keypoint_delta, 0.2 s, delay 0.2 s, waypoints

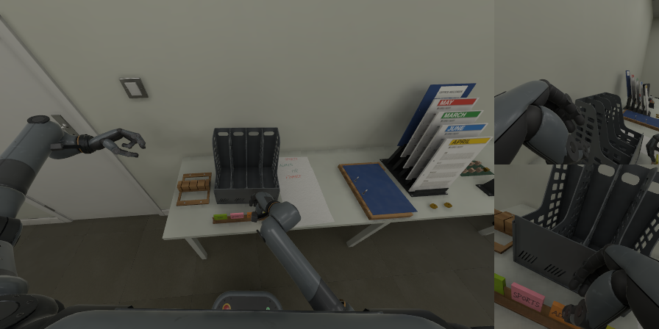R 28 647 331, -34 94 5, -7 -7 99, 22, tips 17 27 124, 25 66 124, 6 67 124, -13 40 67. L -401 411 444, 80 57 -16, -44 39 -81, 22, tips 16 -27 123, 25 -66 124, 6 -66 125, -13 -40 66. Base. Head 1 48. Camera 742, 0 74 67, 100 0 0

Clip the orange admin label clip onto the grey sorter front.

R500504500501500504501501495t500503500i500498500m500498500r500500501 L500500500498502497502498504t500500500i500500500m500500500r500500500 B500500500
